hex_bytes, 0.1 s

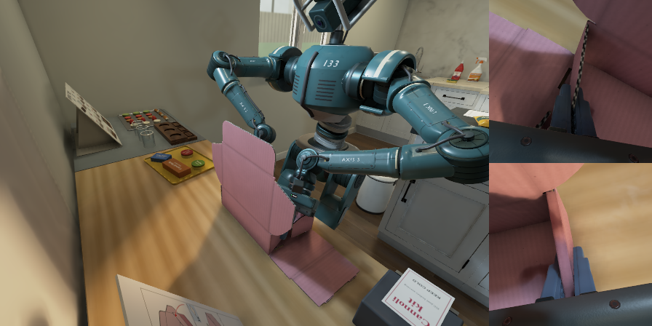R -17 449 611, -41 87 -28, -57 0 82, 9. L 105 456 427, -38 79 -48, -78 1 63, 2. Base. Camera 481, 0 49 87, 100 -1 0

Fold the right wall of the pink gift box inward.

7DE80B836800800800ECE800800800800800800FFF800800800
